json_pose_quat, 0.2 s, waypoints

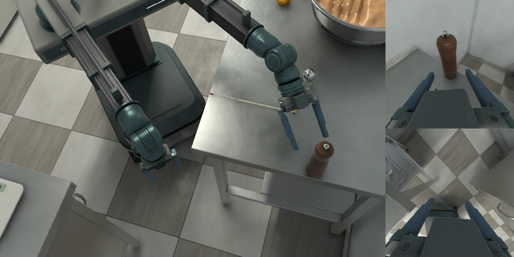R 701 -99 6, 0 0 -100, -6 -100 0, 80. L 858 296 102, 80 -7 -60, -9 -100 0, 80. Camera 1142 -79 1093, -43 10 -90, 46 88 -12
{"right": {"position": [0.701, -0.099, 0.006], "rotation": [0.001, 1.000, -0.030, 0.002], "gripper": 0.080}, "left": {"position": [0.858, 0.296, 0.102], "rotation": [0.021, 0.892, -0.041, 0.449], "gripper": 0.080}}

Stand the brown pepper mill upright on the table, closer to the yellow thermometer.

{"right": {"position": [0.701, -0.099, 0.005], "rotation": [0.000, 1.000, -0.027, -0.002]}, "left": {"position": [0.913, 0.293, 0.102], "rotation": [0.022, 0.893, -0.043, 0.448], "gripper": 0.065}}
